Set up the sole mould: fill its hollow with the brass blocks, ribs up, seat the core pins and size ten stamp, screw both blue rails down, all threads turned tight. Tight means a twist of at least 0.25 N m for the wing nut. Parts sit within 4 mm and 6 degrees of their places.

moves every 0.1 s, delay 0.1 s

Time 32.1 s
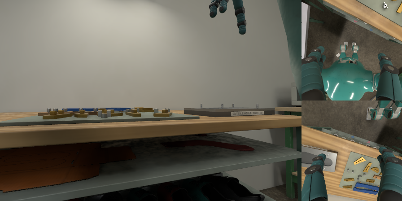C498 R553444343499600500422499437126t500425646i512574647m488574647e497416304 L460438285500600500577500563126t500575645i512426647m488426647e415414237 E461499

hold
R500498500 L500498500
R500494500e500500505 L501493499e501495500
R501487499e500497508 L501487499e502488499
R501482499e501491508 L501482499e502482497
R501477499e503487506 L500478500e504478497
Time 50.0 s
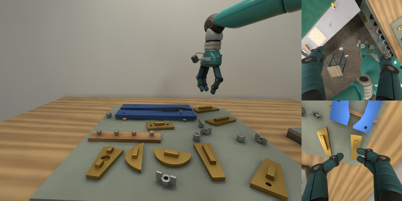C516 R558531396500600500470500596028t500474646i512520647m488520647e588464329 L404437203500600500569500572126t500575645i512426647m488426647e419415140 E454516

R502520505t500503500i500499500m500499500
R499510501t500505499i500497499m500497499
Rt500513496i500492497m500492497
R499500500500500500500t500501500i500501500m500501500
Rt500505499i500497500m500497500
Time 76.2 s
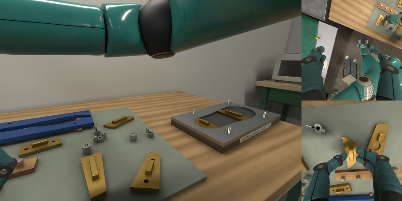C516 R436547286499600500411499454020t500481645i512518646m488518646e505486318 L404437203500600500569500572126t500575645i512426647m488426647e419414140 E454516

hold
Rt500503500i500497500m500496500
R501501500t500504500
R501499500t500504500i500496500m500495500
Rt500504500i500496500m500496500
Rt500504500m500496500
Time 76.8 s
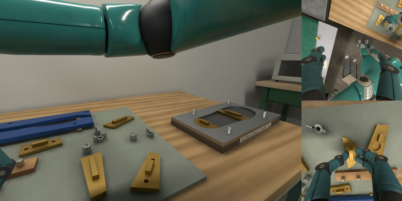C516 R436546286499600500411499454013t500484645i512515646m488514646e505486318 L404437203500600500569500572126t500575645i512426647m488426647e419414140 E454516

Rt500504500i500496500m500496500
Rt500499500m500501500
R499502500t500505498i500497499m500496498
R500503500t500515493i500490496m500489495
Rt500519491i500488494m500486494
Rt500516493i500490496m500489496
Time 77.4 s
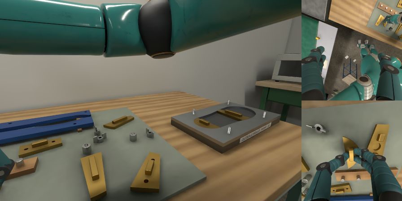C516 R436547286500600500411500454009t500486645i512512646m488512646e505486318 L404437203500600500569500572126t500575645i512426647m488426647e419414140 E454516

Ri500489495m500488495
Rt500516493m500487495
R500501500i500488495
R500495500t500517492m500486494
R500487500t500518492i500487495
R499473501t500519491i500486494m500485493
R502464501500501500500
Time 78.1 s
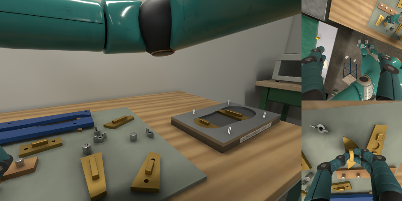C516 R436541286499600500411499454007t500488645i512511646m488511646e505484318 L404437203500600500569500572126t500575645i512426647m488426647e419414140 E454516

R510466506500505500500t500520490i500484493m500483493
R519475512500510500500
R528487519500516500500t500521489i500483492m500482492e526492519
R537495524500520499500e536496522
R546499529500525499500t500523488i500482492m500481491e546499524
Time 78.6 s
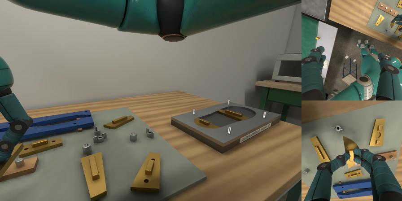C516 R446530292499600500405499470006t500488645i512511646m488511646e511478324 L404437203501600500569500572126t500575645i512426647m488426647e419414140 E454516

R552499533500529500500e556499523
R555500535500530500500e561497520
R555499536499530500500e563494515
R555500536499530499500e563492510
R555500536500530499500e563489505
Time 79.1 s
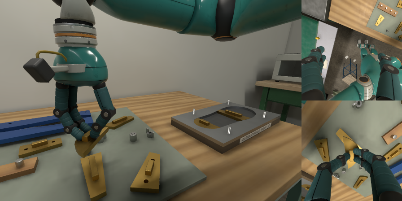C516 R477530313499600500404499529006t500488645i512511646m488511646e548476336 L404437203501600500569500572126t500575645i512426647m488426647e419415139 E454516

R555500535500530500500e563486499
R555499535500531500500e562483493
R555498536500531499500e559478488
R556499536500530499500
R556500536500530499500
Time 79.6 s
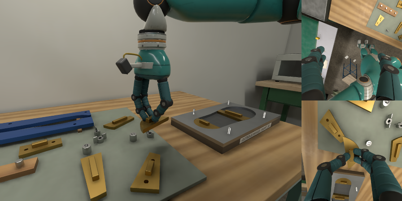C516 R503530330500600500431500572006t500488645i512511646m488511646e575469334 L404437203500600500569499572126t500575645i512426647m488426647e419415139 E454516

R555499536500530500500
R555499536501530500500
R556499536501530500500i500481491m500480490
R556499536500530499500
R555499536500530499500
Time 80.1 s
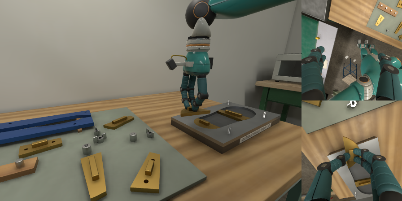C516 R533531350500600500481500598006t500488645i512511646m488511646e598454322 L404437203500600500569500572126t500575645i512426647m488426647e419415140 E454516

R555499535501530500500
R556498535501530500500
R556498535501530500500
R555499536501530500500
R555499535500530500500
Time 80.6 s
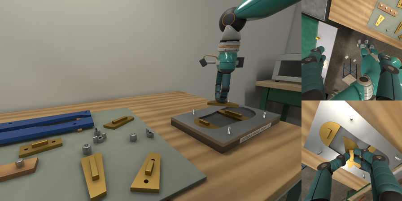C516 R563530369500600500536500593006t500488645i512511646m488511646e604445314 L404437203500600500569500572126t500575645i512426647m488426647e419415140 E454516

R555499535500530499500
R552499533501528499500
R546501529501525499500
R537504523501520500500
R527509516500515500500
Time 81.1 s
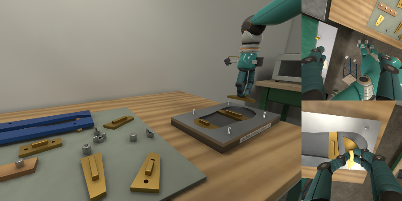C516 R589531387500600500578500563006t500488645i512511646m488511646e604450316 L404437203500600500569500572126t500575645i512426647m488426647e419415139 E454516

R516513510500509499500
R506514505
R501508501501501499500
hold
R500499500
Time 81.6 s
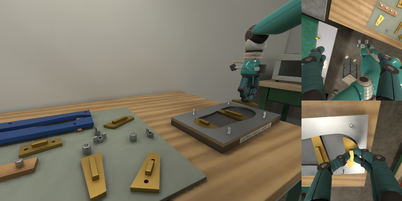C516 R595537391501600500584499554006t500488645i512511646m488511646e602456320 L404437203500600500569500572126t500575645i512426647m488426647e419415139 E454516

hold
hold
hold
hold
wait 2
R499503500
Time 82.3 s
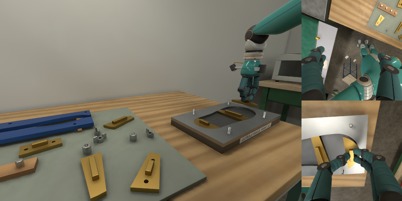C516 R595537391501600500584499554006t500488645i512511646m488511646e602456320 L404437203500600500569500572126t500575645i512426647m488426647e419414140 E454516

R498508500500499501500
R498512500
R499512500
R499510500
R500507500
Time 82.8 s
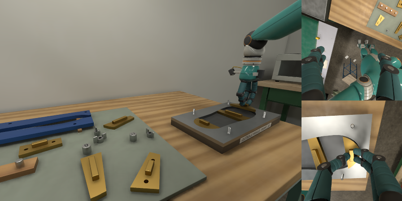C516 R594542391500600500584500554006t500488645i512511646m488511646e601459321 L404437203500600500569500572126t500575645i512426647m488426647e419414139 E454516

R501505500
R501505500
hold
hold
hold
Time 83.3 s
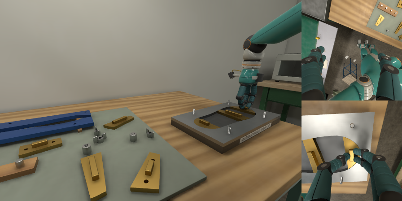C516 R595545391500600500584500554006t500488645i512511646m488511646e601460321 L404437203500600500569500572126t500575645i512426647m488426647e419414139 E454516

R500500500t500512495i500490496m500489495
Rt500499500i500499500m500499500
Rt500499500i500501500m500501500
Rt500498500i500503500m500503500
Rt500497500i500504500m500504500
Rt500496500i500505500m500505500
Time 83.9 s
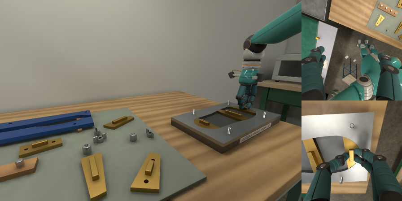C516 R595545391500600500584500554013t500485645i512514646m488514646e601460321 L404437203500600500569500572126t500575645i512426647m488426647e419415140 E454516

Rt500496500
Rm500503500
hold
hold
R500496500
R500489500
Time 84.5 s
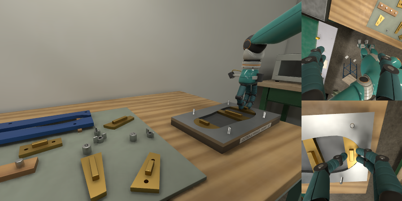C516 R595545391500600500584500554020t500481645i512518646m488518646e601460321 L404437203500600500569500572126t500575645i512426647m488426647e419414140 E454516

R498480500500499500500
R495472499500497500500
R487473497500494500500
R476482495499490500500
R463492493499484500500
